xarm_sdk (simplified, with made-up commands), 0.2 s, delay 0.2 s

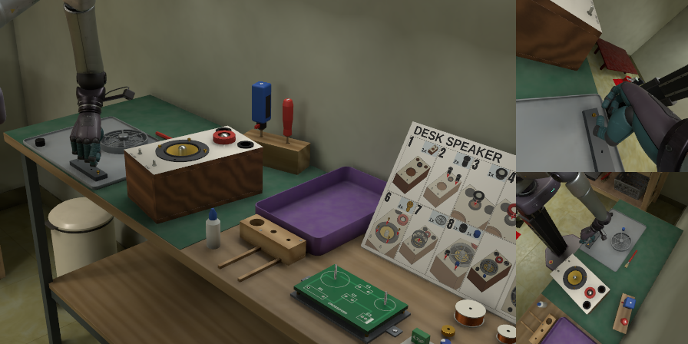R 403 26 42, -4 -4 -100, -66 -75 5, 8, tips 17 31 107, 18 63 108, 6 44 74, -10 40 66, -22 39 60. Base. Camera -424 -1495 821, 62 66 -43, 73 -68 1
arm.set_servo_cartesian([403.5, 25.6, 42.2, 176.9, 0.2, -41.0])
arm.set_gripper_position(69)
arm.move_thumb(17.5, 30.8, 106.8)
arm.move_index(17.6, 63.2, 108.1)
arm.move_middle(5.8, 43.8, 74.1)
arm.move_ring(-10.1, 39.9, 65.8)
arm.move_little(-21.6, 38.6, 59.7)
base.move(0.0, 0.0, 0.0)

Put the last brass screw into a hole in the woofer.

arm.set_servo_cartesian([403.1, 24.9, 38.2, 177.0, 0.3, -41.2])
arm.set_gripper_position(70)
arm.move_thumb(17.6, 30.6, 106.8)
arm.move_index(17.4, 63.3, 108.0)
arm.move_middle(6.2, 43.9, 73.7)
arm.move_ring(-10.2, 40.0, 65.3)
arm.move_little(-21.4, 38.6, 59.9)
base.move(-0.1, -0.1, 0.0)
